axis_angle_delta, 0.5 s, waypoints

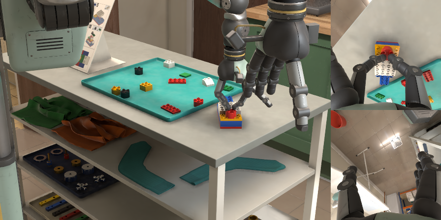R 381 -551 346, 0 0 -100, 0 100 0, 126, tips 0 -75 145, 23 74 147, 0 74 147, -23 74 147. L 570 53 70, 0 0 -100, -95 30 0, 2, tips 0 13 145, 23 -104 128, 0 -6 144, -23 -102 130. Base. Camera -42 -1297 702, 26 88 -40, 96 -29 -1

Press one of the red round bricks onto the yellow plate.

right position: 0.3 0.0 -0.1; rotation: -0.05 0.98 -0.17 0.1
left position: -0.4 0.2 0.5; rotation: 0.34 0.94 -0.02 0.6; gripper: 0.0; thumb: 0.0 -1.1 -0.3; index: 0.0 0.0 0.0; middle: 0.0 -0.5 0.4; ring: 0.0 -0.2 -0.2
base: 0.0 0.0 0.0
